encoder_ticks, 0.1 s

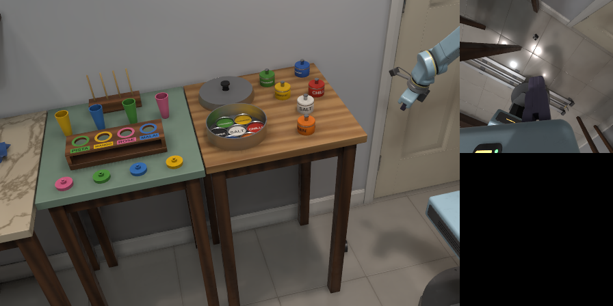R joints -9 21 8 123 7 24 138, 492 150 836, 23 20 -95, 66 -75 0, 0. Torso joints 380. Base. Camera -742 950 1798, 77 -11 -63, -21 -97 -8
1941,2287,2140,3446,2128,2316,3618,0,380,0,0,2048

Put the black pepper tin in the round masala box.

1940,2281,2138,3443,2124,2327,3617,0,356,0,0,2048
